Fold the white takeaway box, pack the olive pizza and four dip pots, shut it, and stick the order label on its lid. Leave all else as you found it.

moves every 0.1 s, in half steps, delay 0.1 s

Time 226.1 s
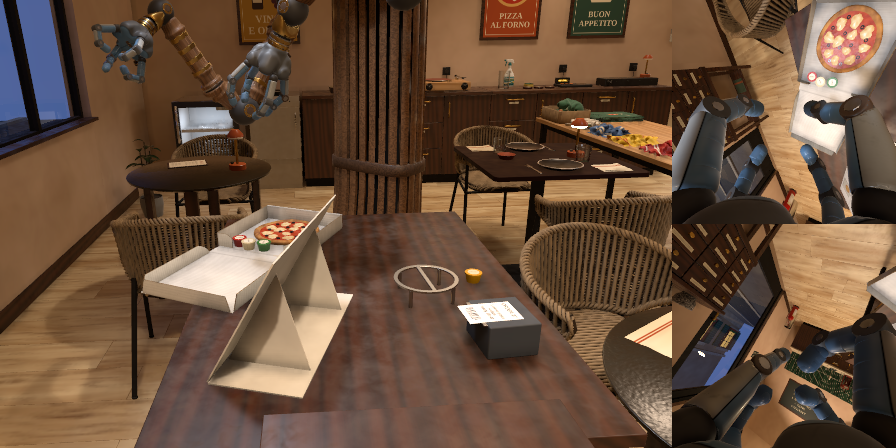C519 R328518656460555427581483443015t500500679i534500632m500534632r465500632e412562739 L434545633453588513579535551083t500551679i551500679m500448678r448500679e538410604

L499502508500502502500
L499502508500504502500
L499504510500504502500e501512494
L497504512500504500500e501516490
L494504513502504500500e499518490
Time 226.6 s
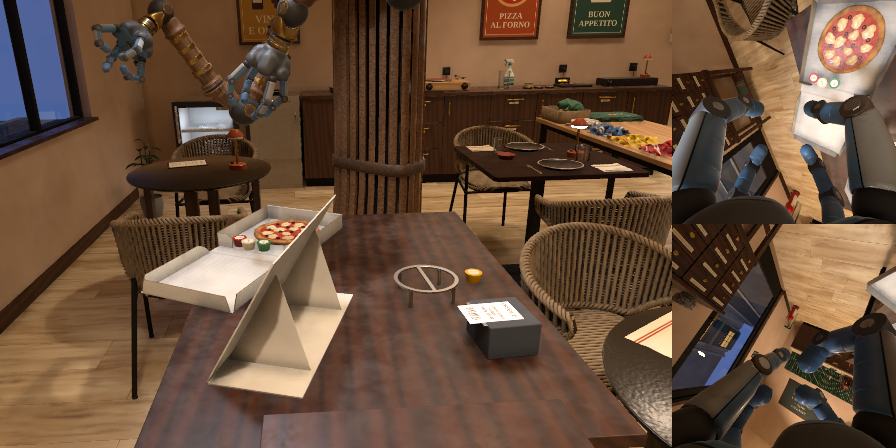C519 R328518656460555427581483443015t500500679i534500632m500534632r465500632e412562739 L433546635453587514580535548083t500551679i551500679m500448678r448500679e538412602

L494504513502506502500e499518490
L494506515500506504500e501522488
L494506517500506504500e501524488
L494506519500508502500e499528488
L492506521500508502500e500530486
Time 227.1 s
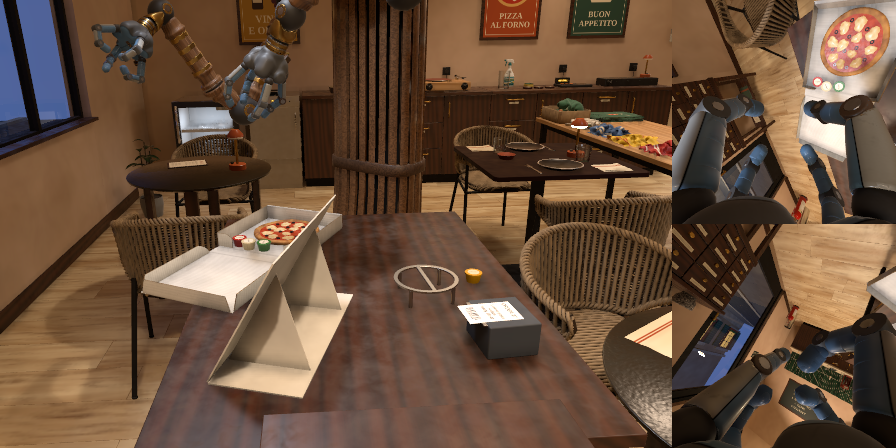C519 R328518656460555427581483443015t500500679i534500632m500534632r465500632e412562739 L431547638452586517582537543083t500551679i551500679m500448678r448500679e539418599

L489506523502508504500e502532484
L489504523502510504500e502534484
L489504523502510504500e504536484
L487504525501510506500e504538484
L485504526501510506500e502542484
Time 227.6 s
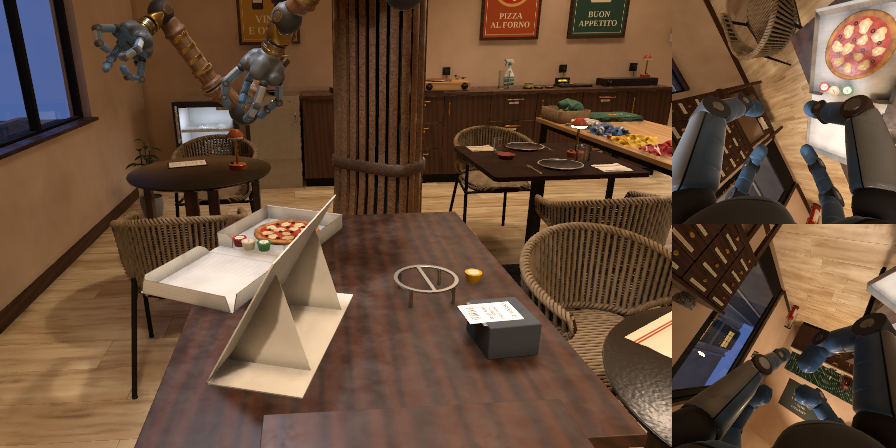C519 R328518656460555427581483443015t500500679i534500632m500534632r465500632e412562739 L428548644451584523584540536083t500551679i551500679m500448678r448500679e539427595

L485502526499510506500e502544484
L485502526499512506500e504544484
L485500528501512508500e504548486
L485500528501512508500e504552486
L483498528501512508500e504556486
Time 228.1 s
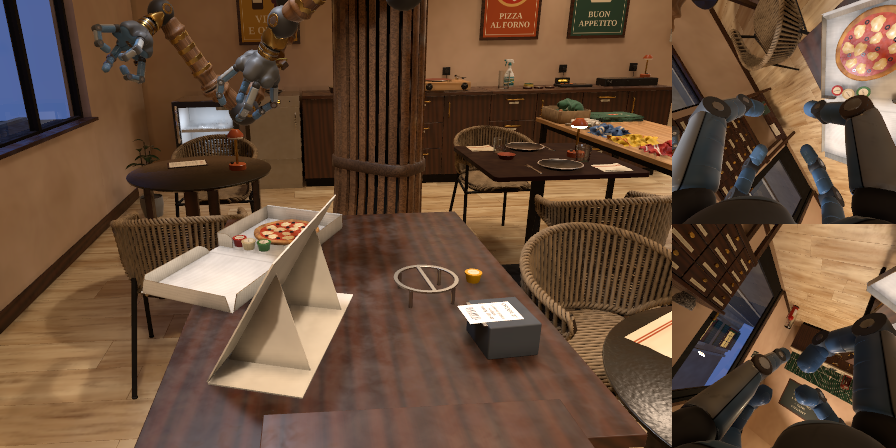C519 R328518656460555427581483443015t500500679i534500632m500534632r465500632e412562739 L423548652448581529585545527083t500551679i551500679m500448678r448500679e540440591

L483498526501510508500e506558487
L483496526501510510500e503558490
L483496526499512510500e507560489
L483494526499512510500e507564491
L481492524501512512500e509564493
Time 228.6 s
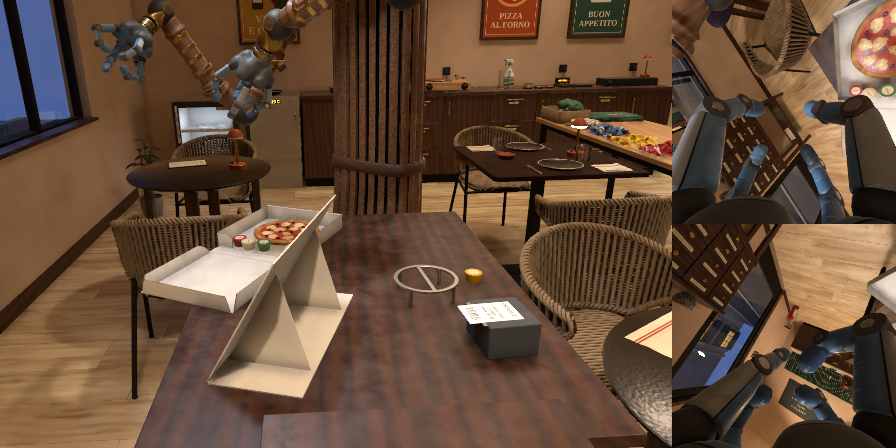C519 R328518656460555427581483443015t500500679i534500632m500534632r465500632e412561739 L417546659445576534584552518083t500551679i551500679m500448678r448500679e541456588

L481490524501510512500e509566495
L479488522499510512500e504566496
L479488522498510514500e504570500
L480486520500510514500e510572501
L482484516500510514500e508570505
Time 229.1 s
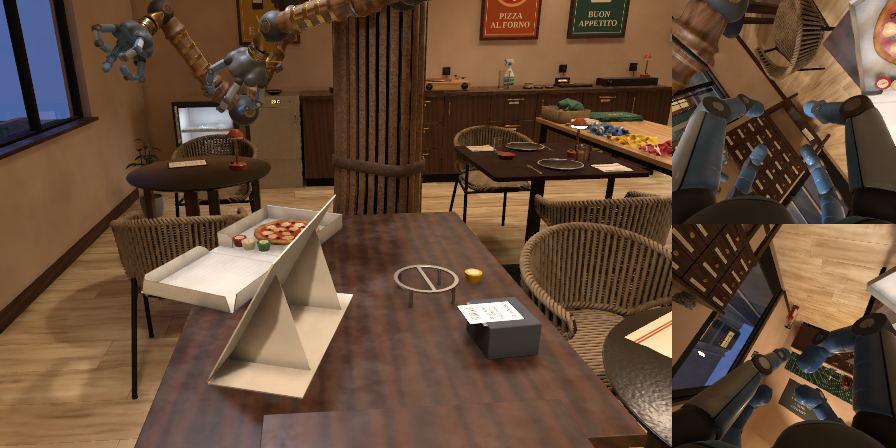C519 R328518656460555427581483443015t500500679i534500632m500534632r465500632e412561739 L411542664440570540578562509083t500551679i551500679m500448678r448500679e543474588

L482486514498508514500e507572507
L483484512498508514500e507576511
L483482510498508514500e509578513
L483484506498506514500e508576515
L483484504498506514500e508574517
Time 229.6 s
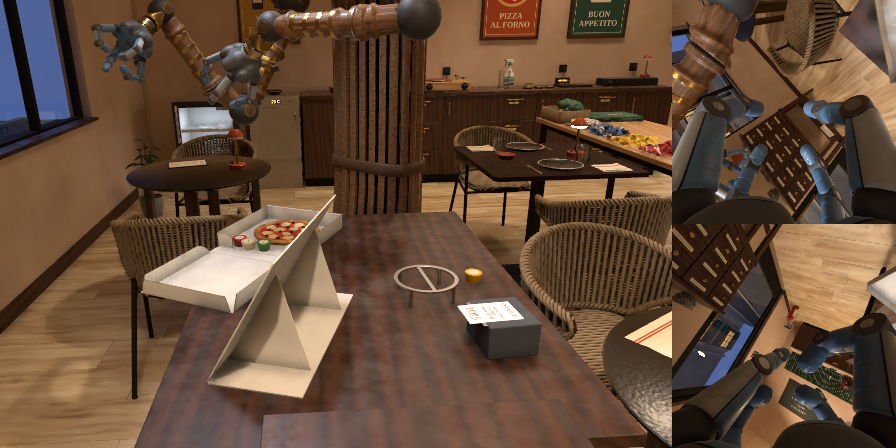C519 R328518656460555427581483443015t500500679i534500632m500534632r465500632e412562739 L406537666435562544570571502083t500551679i551500679m500448678r448500679e545494591

L486482502498506516500e508574521
L486482500498504516500e507576525
L486484496498504514500e505576529
L489484493498504514500e507574531
L491486491498502514500e506572533
